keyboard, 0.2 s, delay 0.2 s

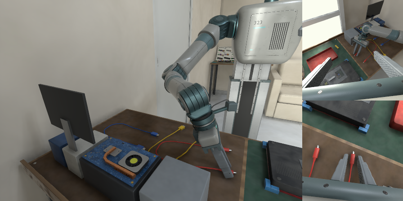R 221 383 365, 43 89 -14, -31 0 -95, 29. L 481 -6 425, -72 64 -27, -44 -12 89, 128. Base. Camera 400, -2 36 93, 100 5 0

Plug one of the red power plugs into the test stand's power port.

R> a1 r6 x29
